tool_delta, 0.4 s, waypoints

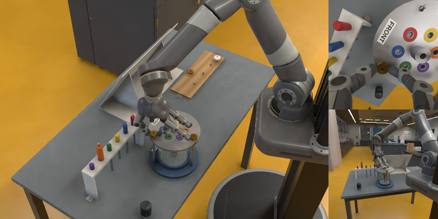R -34 1223 1048, 0 100 0, 100 0 -8, 21, tips 0 -25 176, 30 125 156, 0 20 178, -30 126 156. Base. Camera 1431, 0 73 69, 100 0 0

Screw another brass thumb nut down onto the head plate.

R499498500500500599486t500510497i500502498m500488496r500500500 B500500499
